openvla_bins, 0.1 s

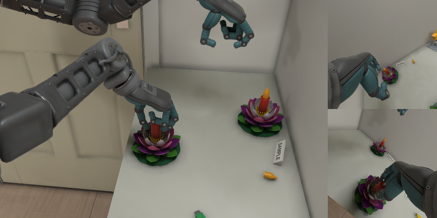R -21 38 830, 0 77 63, 100 -2 2, 28, tips 14 25 124, 24 69 126, 6 68 125, -10 40 64. L 143 -144 800, -1 80 60, -99 -7 8, 25, tips 16 -19 107, 16 -75 107, 6 -43 74, -10 -40 66. Base. Camera 647, 0 -77 -64

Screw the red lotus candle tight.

128 128 128 128 104 106 76 128 128 128 128 128 128 128 128 128 128 128 128 128 128 128 128 128 128 66 128 128 128 128 128 128 128 128 128 128 128 128 128 128 128
